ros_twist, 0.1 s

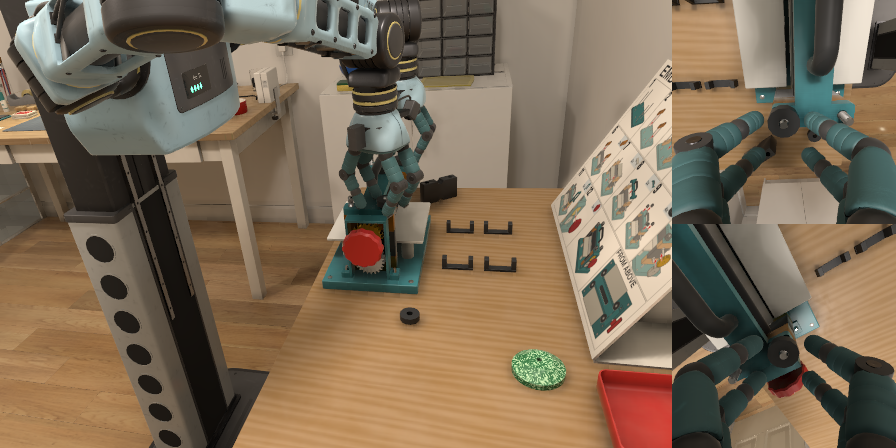R 415 -98 942, 0 0 -100, 88 -48 0, 34, tips 19 -25 131, 19 25 131, -19 25 131, -19 -25 131. L 421 98 942, 0 -1 -100, -100 6 0, 34, tips 18 25 131, 19 -25 131, -19 -25 131, -19 25 131. Base. Camera 546 -757 1257, -26 85 -46, 96 24 -10

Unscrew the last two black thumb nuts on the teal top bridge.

right_twist: {linear: {x: -0.029, y: 0.010, z: 0.000}, angular: {x: 0.02, y: -0.02, z: -1.99}}
right_gripper: {position: 0.034}
right_thumb: {thumb_x: 0.000, thumb_y: 0.000, thumb_z: 0.000}
right_index: {index_x: 0.000, index_y: 0.000, index_z: 0.000}
right_middle: {middle_x: 0.000, middle_y: 0.000, middle_z: 0.000}
right_ring: {ring_x: 0.000, ring_y: 0.000, ring_z: 0.000}
left_twist: {linear: {x: 0.031, y: -0.016, z: 0.002}, angular: {x: -0.02, y: -0.04, z: -2.01}}
left_gripper: {position: 0.034}
left_thumb: {thumb_x: 0.000, thumb_y: 0.000, thumb_z: 0.000}
left_index: {index_x: 0.000, index_y: 0.000, index_z: 0.000}
left_middle: {middle_x: 0.000, middle_y: 0.000, middle_z: 0.000}
left_ring: {ring_x: 0.000, ring_y: 0.000, ring_z: 0.000}
cmd_vel: {linear: {x: 0.000, y: 0.000}, angular: {z: 0.00}}
